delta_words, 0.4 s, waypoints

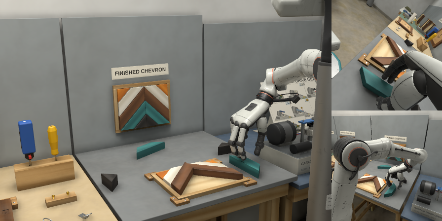R 294 473 1230, -2 100 -2, -89 -2 -45, 51, tips 21 30 177, 34 102 178, 9 102 178, -14 57 94, -30 55 84. Base. Camera 533, -1 24 97, 100 3 0

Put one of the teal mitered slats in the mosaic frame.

R left 7 down 3 near 13 tipaway 0t500500500i500501500r500500500l500500500 B500500500
